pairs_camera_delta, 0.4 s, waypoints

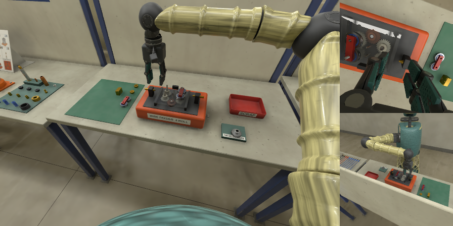R -61 -153 666, -1 71 70, -97 -17 16, 43. Base. Head -7 44. Camera 531, 0 -72 -70

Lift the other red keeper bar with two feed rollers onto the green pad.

position x=+103 y=+21 z=-9 rotation rx=-0.4 ry=+0.2 rz=-0.2 | base forward=+0 left=+0 turn_left=+0.0
